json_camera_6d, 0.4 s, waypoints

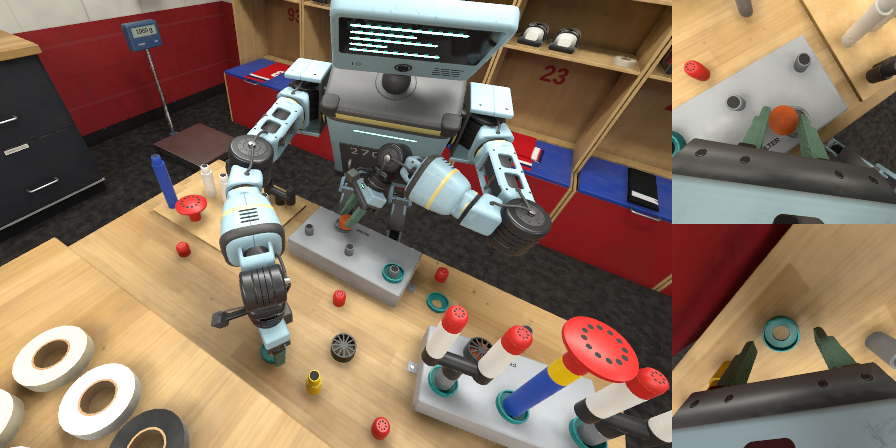R -139 256 683, -7 71 70, -48 -64 60, 80. L 32 -18 864, -53 68 51, -24 -69 68, 38. Base. Camera 705, 7 -72 -70
{"right": {"position": [-0.139, 0.256, 0.683], "rotation": [-0.876, 0.292, -0.383, -0.477, -0.639, 0.604], "gripper": 0.080}, "left": {"position": [0.032, -0.018, 0.864], "rotation": [-0.817, -0.238, -0.525, -0.238, -0.691, 0.683], "gripper": 0.038}, "base": [0.000, 0.000, 0.000]}

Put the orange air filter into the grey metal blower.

{"right": {"position": [-0.138, 0.259, 0.685], "rotation": [-0.876, 0.291, -0.383, -0.477, -0.638, 0.604], "gripper": 0.080}, "left": {"position": [0.031, -0.021, 0.869], "rotation": [-0.818, -0.237, -0.524, -0.239, -0.688, 0.685], "gripper": 0.033}, "base": [0.000, 0.000, 0.000]}
